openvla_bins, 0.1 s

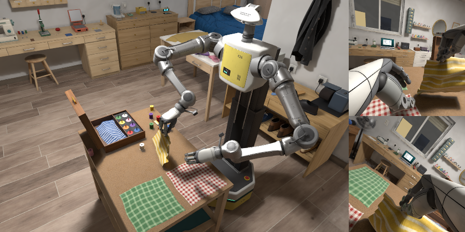R -48 97 1275, -24 86 46, -80 10 -59, 0, tips 18 48 133, 27 55 136, 3 49 134, -12 50 131. L 89 214 1239, -53 24 81, 81 -14 57, 34, tips 14 -26 134, 25 -76 135, 7 -76 135, -12 -76 131. Base. Camera 1054, 2 -81 -59

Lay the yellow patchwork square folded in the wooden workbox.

135 130 135 124 125 133 0 128 128 128 128 128 128 128 128 128 128 128 128 128 128 128 128 128 128 83 128 128 128 128 128 128 128 128 128 128 128 128 128 128 128
